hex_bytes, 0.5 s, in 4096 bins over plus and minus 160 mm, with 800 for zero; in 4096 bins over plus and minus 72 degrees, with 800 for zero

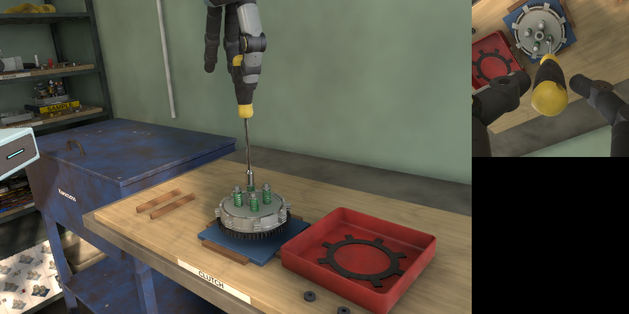R 7 65 617, 0 100 0, -29 0 96, 41, tips 0 -33 176, 30 119 162, 0 31 178, -30 122 159. Camera 371, -2 32 95, 100 7 0

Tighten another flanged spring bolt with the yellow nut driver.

8098048028048002CFCD38008428018008008008007A28008007FE80C
